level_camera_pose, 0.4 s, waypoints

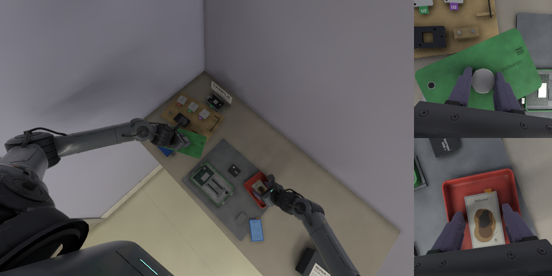R 262 954 108, -24 91 34, 81 -1 58, 63. L -107 861 322, 32 91 25, 61 1 -79, 37. Base. Camera 984, 0 93 36, 100 0 0
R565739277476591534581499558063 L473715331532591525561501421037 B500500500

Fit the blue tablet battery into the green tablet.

R565726274478591535584500555068 L473715331532591525561501421027
